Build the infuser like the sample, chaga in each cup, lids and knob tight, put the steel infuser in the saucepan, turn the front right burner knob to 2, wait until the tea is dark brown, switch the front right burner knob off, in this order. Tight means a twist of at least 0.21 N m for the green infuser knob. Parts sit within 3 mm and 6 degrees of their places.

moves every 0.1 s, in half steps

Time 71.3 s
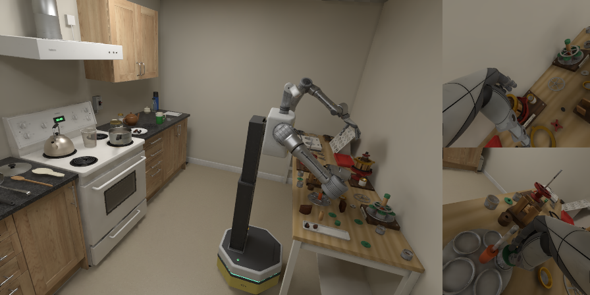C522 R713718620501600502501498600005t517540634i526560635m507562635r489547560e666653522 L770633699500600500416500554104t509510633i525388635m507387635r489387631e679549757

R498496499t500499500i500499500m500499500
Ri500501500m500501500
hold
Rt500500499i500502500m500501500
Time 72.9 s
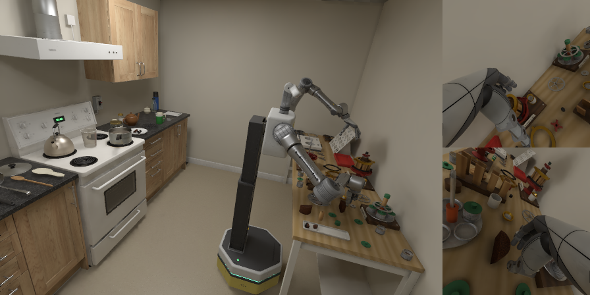C522 R733712580500600501563499578033t515526634i526575636m507575635r489544571e648650506 L770633698500600500416500554104t509510633i525388635m507387635r489387631e679549757

R551522391498558501500
R538534419499540498500
R522540452499520498500
R509528479498508499500
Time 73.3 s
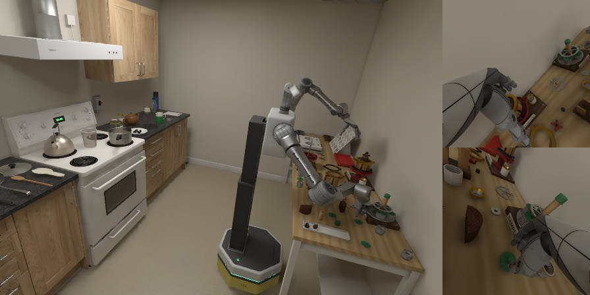C522 R743720559499600502586500550033t515526634i526575636m507575635r489544572e644655507 L770633698500600500416500554104t509510633i525388635m507387635r489387631e679549757

hold
hold
hold
hold
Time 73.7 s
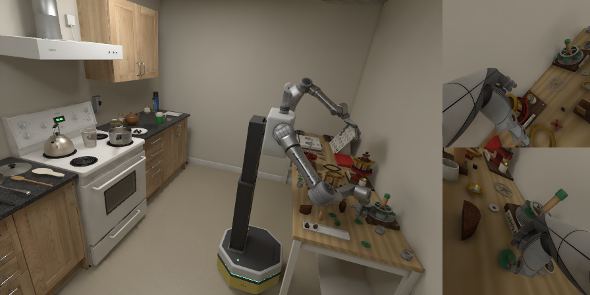C522 R743721559500600501587500550033t515526634i526575636m507575635r489544572e644655507 L770633699500600500416500554104t509510633i525388635m507387635r489387631e679549757

hold
R503516497500502500500t500503500i500496500m500496500
R507532494t501504500i500494500m500495500
R503534495i500494500m500495500
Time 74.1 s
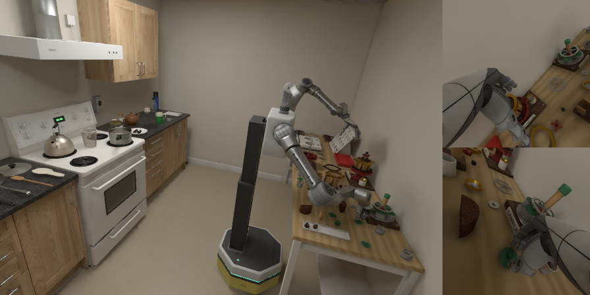C522 R744725558500600501587500549026t515529634i526570636m507571635r489544572e644657509 L770633698500600500416500554104t509510633i525388635m507387635r489387631e679549757

R499526498t501503501i500494500m500495500
R496514501t500503501i500494500m500495500
Rt501504500i500494500m500495500
Rt501506500i500494500m500495500
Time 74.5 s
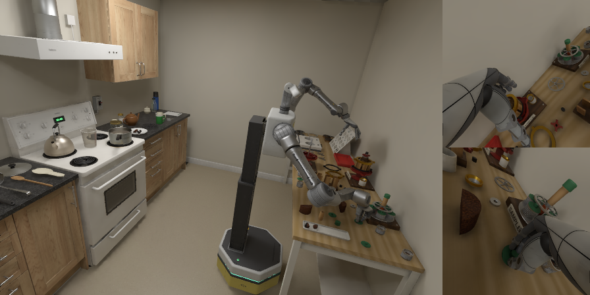C522 R744728558500600500587500549015t516533635i526563636m507565636r489544572e644659510 L770633698500600500416500554104t509510633i525388635m507387635r489387631e679549757

Rt501506500i500494500m500495500
Rt501505500i500493500m500494500
Rm500494500
Rt501505499i499497499m500498499
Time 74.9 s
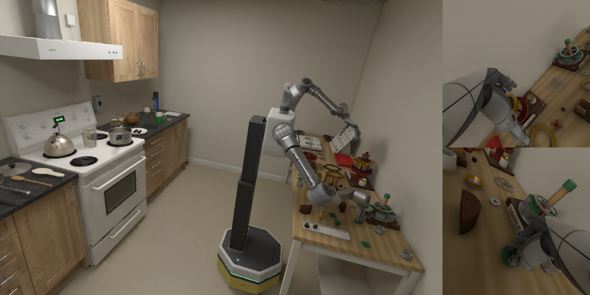C522 R744728558500600500587500549007t516536635i527558637m507560637r489544572e644659510 L770633698500600500416500554104t509510633i525388635m507387635r489387631e679549757

Rt501511496i498496497m500497497r500500498
Rt502517494i498494497m500495496r500500497
Rt502516495i498493497m500493497r500500497
R498492501t501514496i498492497m499493497r500500497
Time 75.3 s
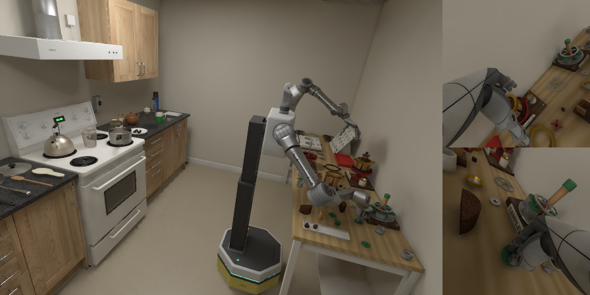C522 R744728558500600500587500549005t517538634i526559636m507561636r489544568e644659510 L770633698500600500416500554104t509510633i525388635m507387635r489387631e679549757

R500482500t501514496r500500497
R505462495500502500500t501514495r500500497
R513444486500506500500t501514495r500500497e515470486
R536444465500516500500t501513495r500501497e525468493
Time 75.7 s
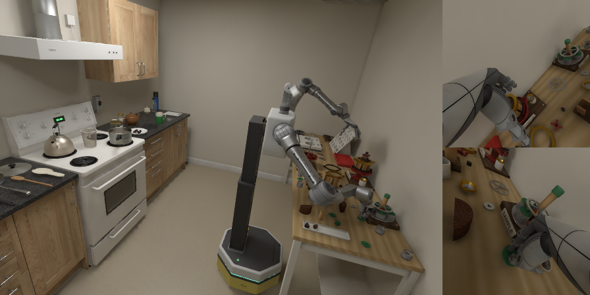C522 R747719556500600500589500546005t517539634i526558636m506561635r489544564e645655508 L770633698500600500416500554104t509510633i525388635m507387635r489387631e679549757

R561452442500524500500t501513496r500501497
R574468432500526500500t501513496r500501497
R574484432498524501500t501513496r500501498
R560494446498518499500t501514495
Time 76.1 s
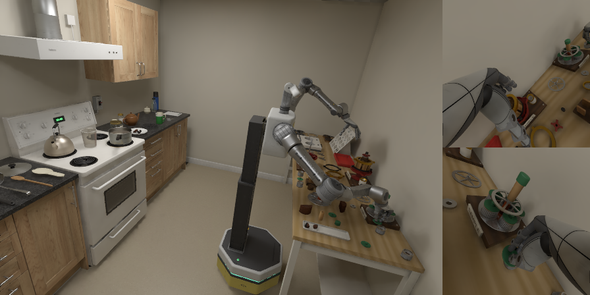C522 R763714542499600500596501529005t517539634i526558636m506561635r489545561e654650510 L770633698500600500416500554104t509510633i525388635m507387635r489387631e679549757

R541500462499512498500t500514495r500501499
R517502481499508498500t500513496
R502498493t500513496
Rt500513496
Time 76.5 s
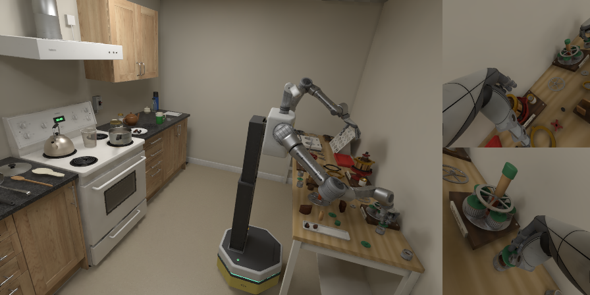C522 R767714538500600500597500524005t517538634i526558636m506561635r489546560e657650512 L770633698500600500416500554104t509510633i525388635m507387635r489387631e679549757

Rt500514495
R498502501t500514495
R498512501500498500500t500513495
R496522501t500513496
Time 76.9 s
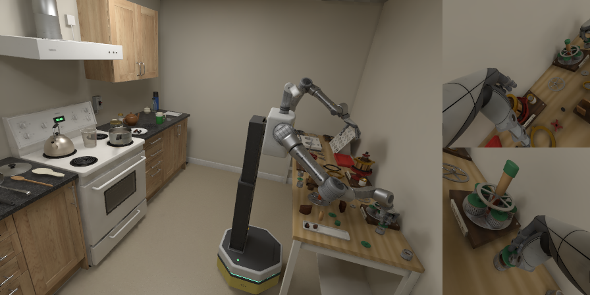C522 R767716538500600500597500525005t517538634i526558636m506560635r489546560e657651513 L770633698500600500416500554104t509510633i525388635m507387635r489387631e679549757

R496520501499498498500t500513496
R496514501t500513496
R496510501t500514496
R498512501t500514496
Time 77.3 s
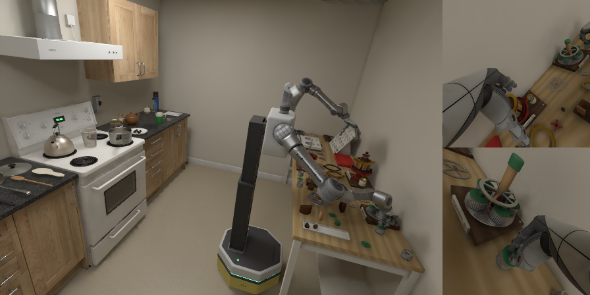C522 R767719538500600500597500525005t517538634i526558636m506560635r489546560e657653514 L770633698500600500416500554104t509510633i525388635m507387635r489387631e679549757

R498516501t500513496
R498522499t500514496
R498522499t499514496
R498522499t501515495
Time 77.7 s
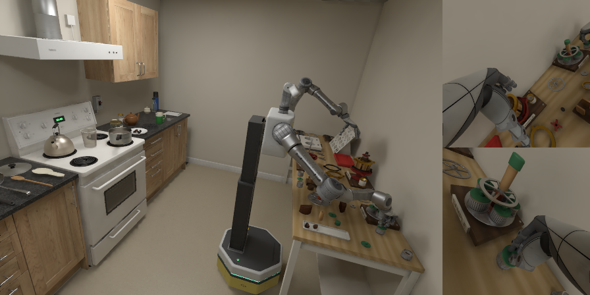C522 R767720538501600500597499526005t516538634i526557635m506560635r489546560e658653515 L769633699500600500416500554104t509510633i525388635m507387635r489387631e680548756

Rt501514495
Rt501515495
Rt501515495
Rt501515495
R496518499t501515495
R498502499t501515495
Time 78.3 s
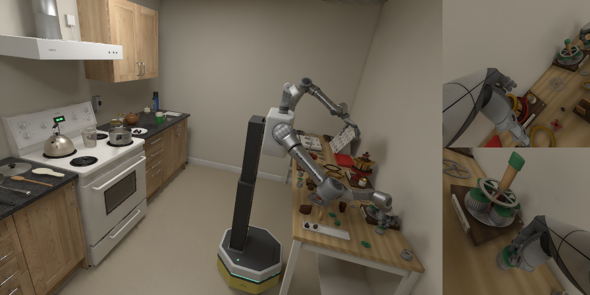C522 R767720538501600500597499526005t516538634i526557635m506560635r489546560e658653515 L769633699500600500416500554104t509510633i525388635m507387635r489387631e680549756

R498482501t501515495
R498472501t501515495
R492464502t501515496
R478458518t501515496
